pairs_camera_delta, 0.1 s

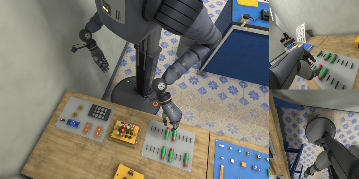R -193 -135 930, 62 79 3, -20 13 97, 96, tips 15 -12 123, 21 106 124, 4 106 125, -13 107 122, -28 104 102. L 173 187 726, 3 75 66, -63 -50 60, 14, tips 15 -26 124, 15 -68 125, 6 -43 74, -10 -40 66, -21 -39 60. Base. Camera 847, -1 -44 -90

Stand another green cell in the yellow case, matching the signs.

R: position x=+0 y=+0 z=+0 | L: position x=+29 y=+6 z=+15 rotation rx=-5.1 ry=-13.4 rz=-3.4 grip=+1 thumb thumb_x=+0 thumb_y=+0 thumb_z=+0 index index_x=+0 index_y=+0 index_z=+0 middle middle_x=+0 middle_y=+0 middle_z=+0 ring ring_x=+0 ring_y=+0 ring_z=+0 little little_x=+0 little_y=+0 little_z=+0 | base forward=+0 left=+0 turn_left=+0.0
